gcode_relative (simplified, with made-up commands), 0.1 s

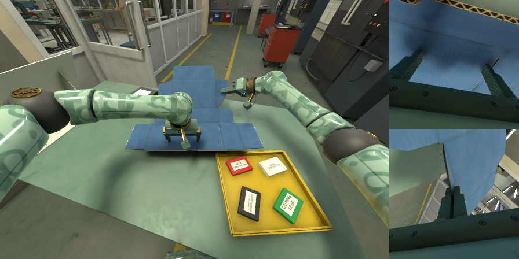R 752 -142 115, 54 70 -46, -44 70 56, 3. L 534 46 17, 25 0 -97, -1 100 0, 110. Base. Head 0 46. Camera 181 -1 440, 69 0 -72, 0 -100 0

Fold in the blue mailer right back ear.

T1 G91 G1 X-8.2 Y-1.3 Z4.3 A0.1 B-1.8 C3.7 S0.0
